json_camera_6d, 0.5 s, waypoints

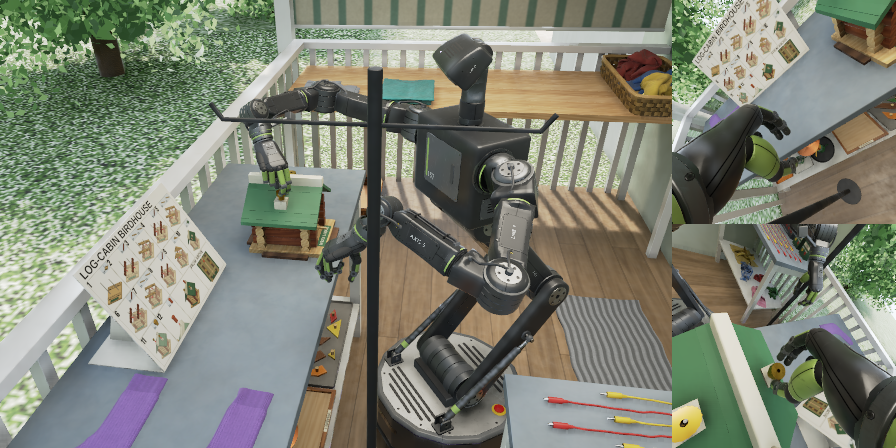R -160 -103 1567, 4 85 52, 47 45 -76, 31, tips 15 24 124, 24 70 125, 7 69 125, -10 40 66, -22 39 59. L 10 127 1334, 2 87 50, 99 7 -15, 37, tips 15 -21 124, 24 -73 125, 7 -73 125, -10 -40 66, -21 -39 60. Base. Camera 942, -3 -85 -53
{"right": {"position": [-0.160, -0.103, 1.567], "rotation": [0.880, -0.276, 0.387, 0.474, 0.445, -0.760], "gripper": 0.031, "thumb": [0.015, 0.024, 0.124], "index": [0.024, 0.070, 0.125], "middle": [0.007, 0.069, 0.125], "ring": [-0.010, 0.040, 0.066], "little": [-0.022, 0.039, 0.059]}, "left": {"position": [0.010, 0.127, 1.334], "rotation": [0.162, -0.491, 0.856, 0.987, 0.067, -0.149], "gripper": 0.037, "thumb": [0.015, -0.021, 0.124], "index": [0.024, -0.073, 0.125], "middle": [0.007, -0.073, 0.125], "ring": [-0.010, -0.040, 0.066], "little": [-0.021, -0.039, 0.060]}, "base": [0.000, 0.000, 0.000]}

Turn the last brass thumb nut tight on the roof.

{"right": {"position": [-0.159, -0.096, 1.570], "rotation": [0.034, -0.530, 0.847, 0.999, -0.006, -0.044], "gripper": 0.031, "thumb": [0.015, 0.024, 0.124], "index": [0.024, 0.069, 0.125], "middle": [0.007, 0.069, 0.125], "ring": [-0.010, 0.040, 0.066], "little": [-0.021, 0.039, 0.059]}, "left": {"position": [0.011, 0.128, 1.334], "rotation": [0.162, -0.491, 0.856, 0.987, 0.067, -0.148], "gripper": 0.037, "thumb": [0.015, -0.021, 0.124], "index": [0.024, -0.073, 0.125], "middle": [0.007, -0.073, 0.125], "ring": [-0.010, -0.040, 0.065], "little": [-0.021, -0.039, 0.060]}, "base": [0.000, 0.000, 0.000]}
